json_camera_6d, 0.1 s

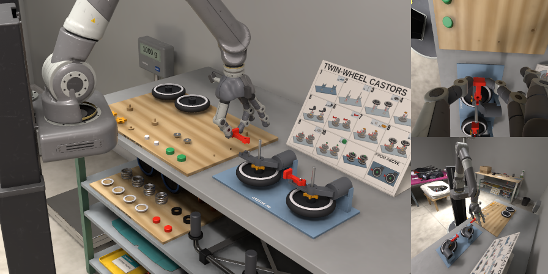R 87 -25 1776, 3 88 47, 77 -33 55, 22, tips 0 -24 175, 30 95 176, 0 21 178, -30 99 175. Base. Camera 907, 0 -90 -44
{"arm": {"position": [0.087, -0.025, 1.776], "rotation": [-0.640, -0.345, 0.687, 0.768, -0.326, 0.551], "gripper": 0.022, "thumb": [0.000, -0.024, 0.175], "index": [0.030, 0.095, 0.176], "middle": [0.000, 0.021, 0.178], "ring": [-0.030, 0.099, 0.175]}, "base": [0.000, 0.000, 0.000]}

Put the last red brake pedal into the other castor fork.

{"arm": {"position": [0.098, -0.011, 1.766], "rotation": [-0.640, -0.341, 0.689, 0.768, -0.324, 0.553], "gripper": 0.008, "thumb": [0.000, -0.012, 0.171], "index": [0.030, 0.095, 0.176], "middle": [0.000, 0.002, 0.170], "ring": [-0.030, 0.095, 0.176]}, "base": [0.000, 0.000, 0.000]}
